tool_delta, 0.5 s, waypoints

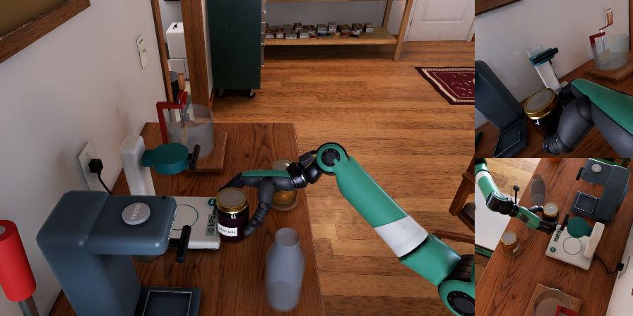R -24 608 582, -54 57 -61, -74 1 67, 72, tips 20 12 153, 30 103 154, 5 105 155. Camera 713, -2 59 80, 100 3 0

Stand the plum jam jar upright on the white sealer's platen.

R516605519467500522485t505527497i500482498m500491499
